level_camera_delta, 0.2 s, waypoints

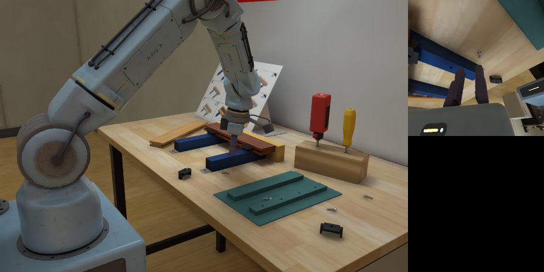R 80 356 983, -12 99 3, -15 1 -99, 21. Base. Camera 431, 0 31 95, 100 0 0

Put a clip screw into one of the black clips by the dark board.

R493500493503511515500 B500500500
